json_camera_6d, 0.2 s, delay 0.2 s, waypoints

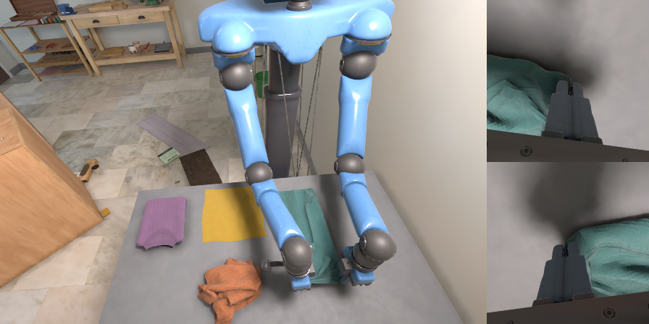R 174 380 717, 19 69 70, -6 -70 71, 4. L 320 367 716, -5 72 69, 6 69 -72, 3. Base. Camera 1643, -6 -68 -73
{"right": {"position": [0.174, 0.380, 0.717], "rotation": [-0.981, 0.176, 0.085, -0.064, -0.699, 0.712], "gripper": 0.004}, "left": {"position": [0.320, 0.367, 0.716], "rotation": [0.997, -0.002, 0.080, 0.059, 0.695, -0.717], "gripper": 0.003}, "base": [0.000, 0.000, 0.000]}

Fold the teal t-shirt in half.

{"right": {"position": [0.171, 0.323, 0.714], "rotation": [-0.980, 0.188, 0.067, -0.050, -0.554, 0.831], "gripper": 0.006}, "left": {"position": [0.318, 0.310, 0.714], "rotation": [0.998, 0.013, 0.063, 0.046, 0.549, -0.835], "gripper": 0.000}, "base": [0.000, 0.000, 0.000]}
